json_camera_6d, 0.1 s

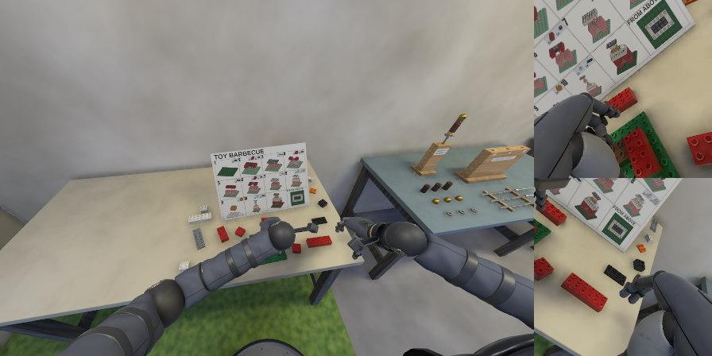R 270 214 598, -1 75 66, -19 -65 73, 82, tips 15 -2 124, 24 95 125, 6 95 125, -10 40 66, -22 39 59. L 32 227 679, 0 75 66, 20 65 -73, 71, tips 15 12 123, 15 -104 124, 6 -44 76, -10 -40 66, -21 -39 59. Base. Head -8 41. Camera 679, 0 -75 -66
{"right": {"position": [0.270, 0.214, 0.598], "rotation": [-0.981, 0.124, -0.148, -0.193, -0.652, 0.734], "gripper": 0.082, "thumb": [0.015, -0.002, 0.124], "index": [0.024, 0.095, 0.125], "middle": [0.006, 0.095, 0.125], "ring": [-0.010, 0.040, 0.066], "little": [-0.022, 0.039, 0.059]}, "left": {"position": [0.032, 0.227, 0.679], "rotation": [0.979, -0.136, 0.151, 0.203, 0.650, -0.733], "gripper": 0.071, "thumb": [0.015, 0.012, 0.123], "index": [0.015, -0.104, 0.124], "middle": [0.006, -0.044, 0.076], "ring": [-0.010, -0.040, 0.066], "little": [-0.021, -0.039, 0.059]}, "base": [0.000, 0.000, 0.000], "head": [-0.135, 0.724]}

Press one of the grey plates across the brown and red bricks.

{"right": {"position": [0.269, 0.214, 0.598], "rotation": [-0.981, 0.124, -0.148, -0.193, -0.652, 0.734], "gripper": 0.082, "thumb": [0.015, -0.002, 0.124], "index": [0.024, 0.095, 0.125], "middle": [0.006, 0.095, 0.125], "ring": [-0.010, 0.040, 0.066], "little": [-0.021, 0.039, 0.059]}, "left": {"position": [0.032, 0.227, 0.679], "rotation": [0.979, -0.136, 0.151, 0.203, 0.650, -0.733], "gripper": 0.071, "thumb": [0.015, 0.012, 0.123], "index": [0.015, -0.106, 0.124], "middle": [0.006, -0.044, 0.075], "ring": [-0.010, -0.040, 0.066], "little": [-0.021, -0.039, 0.059]}, "base": [0.000, 0.000, 0.000], "head": [-0.135, 0.724]}
